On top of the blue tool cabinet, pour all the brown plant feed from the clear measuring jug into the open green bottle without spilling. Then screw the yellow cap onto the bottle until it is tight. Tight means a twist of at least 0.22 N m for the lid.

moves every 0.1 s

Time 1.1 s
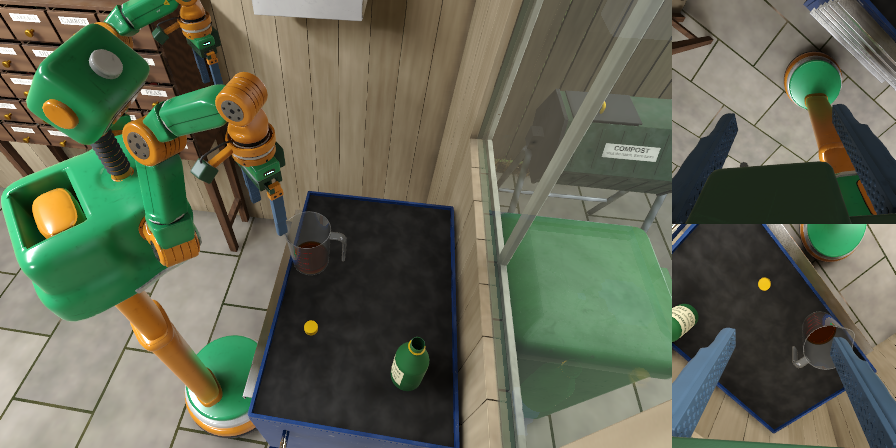C553 R468643359500600499441501580080e426609372 L421654471499600500559501419080e375615459

R499500499 L499500499
hold
R499502498499499501500
R500505495497498503500
R501507491495496505500
R501509488493495507500e514504507
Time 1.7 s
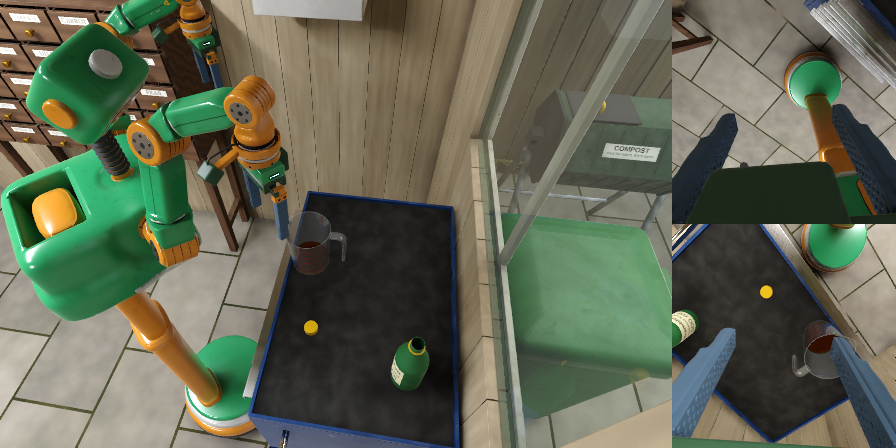C553 R469644358497600496439501579080e428609373 L421654471499600500559501419080e376615458

R501512485490493509500e517506510
R501513482489491512500e520508510
R499513479488490515500e523510510
R498513476486489519500e526514512
R496511474486488522500e527517513
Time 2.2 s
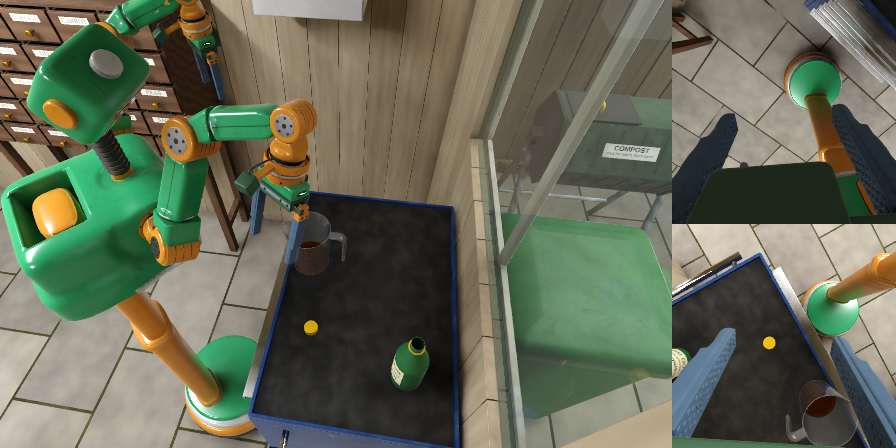C553 R470651347473592471425499566080e440614378 L421654471499600500559501419080e375615458

R494509471486487525500e529521513
R492505470486487529500e529525513
R492499471487487534500e529529511
R492493473488488538500e530534511
R492487475488490541500e528539511
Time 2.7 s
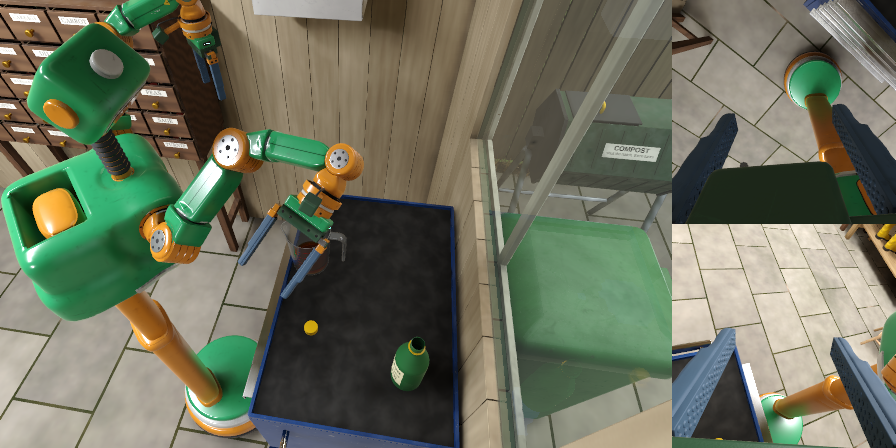C553 R467653333442559444420470552080e456629385 L421654471499600500559501419080e375615459

R494481479489493545500e525544508
R498475486490497548500e523548505
R503470494491503550500e519550501
R508467503491509551500e516553497
R515466512489515550500e510554493
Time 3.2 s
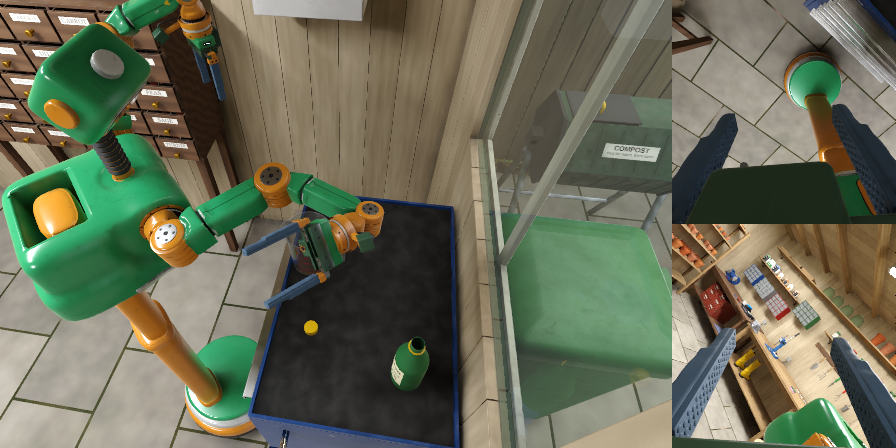C553 R468638327425473440477425562080e467655386 L421654471499600500559501419080e375615458

R523469523487521549500e505555489
R530476534485527547500e501555485
R536487543482531543500e496552483
R541500550478534538500e492549479
R543515555474536532500e488546476
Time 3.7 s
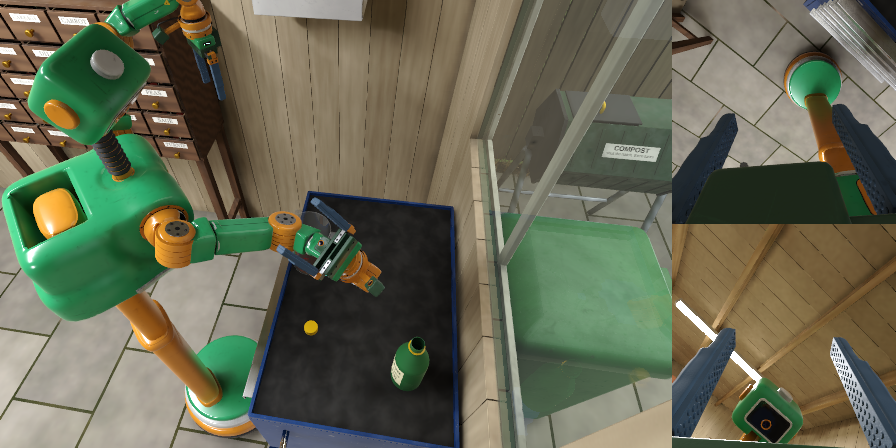C553 R486628347459409494566466567080e467683378 L421654470499600500559501419080e375615458

R542531555470536526500e485542473
R539546553467534520500e482537472
R533558548464531515500e480532471
R526568542462527510500e478527471
R518576535461523506500e478522471
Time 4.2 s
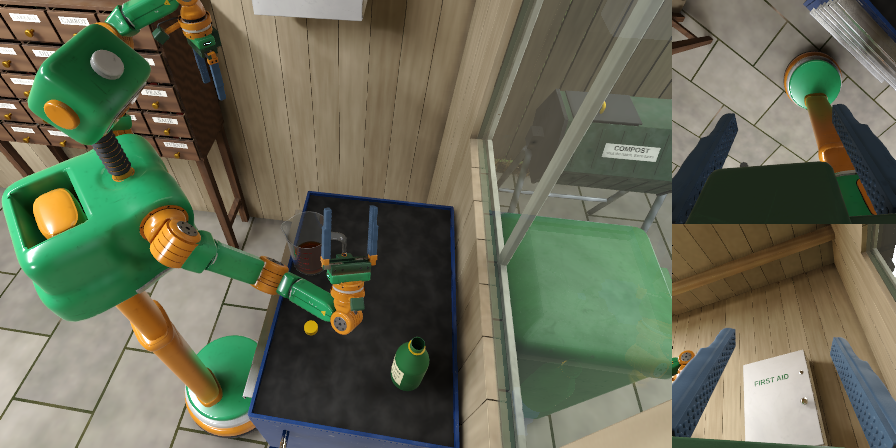C553 R507656375508422562596522515080e457702363 L421654470499600500559501419080e375615458

R510579527462518502500e478517472
R502580519463513500500e479514473
R495576511465508499500e480510476
R490571504468505498500e482507478
R486564500471502497500e484504480
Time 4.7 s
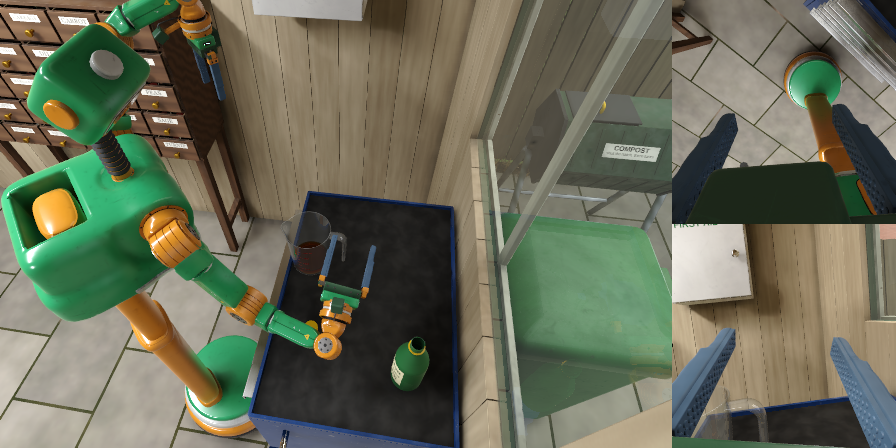C553 R507699383526476594596517478080e446710349 L421654470499600500559501419080e375615458

R484556496474499498500
R484547494479498498500
R485537494483497498500
R487528495487497499500
R490518496491498499500
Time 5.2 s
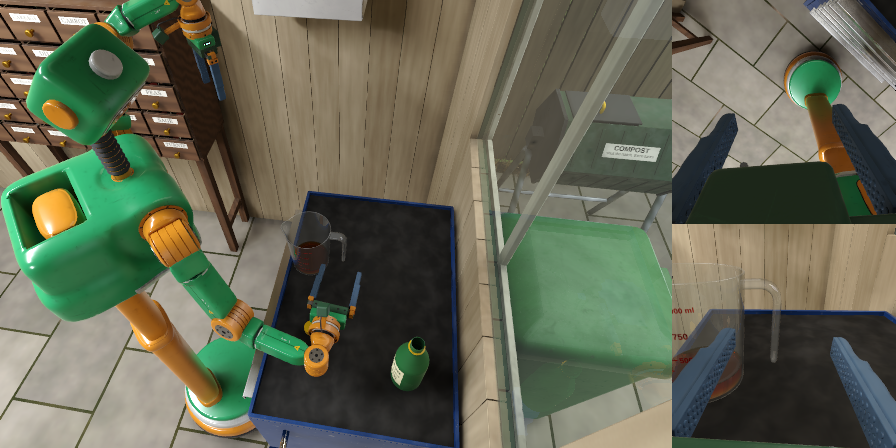C553 R500722380522508597597505477080e440710342 L421654470499600500559501419080e375615459

R494509498
hold
R499500500499500500500
hold
hold
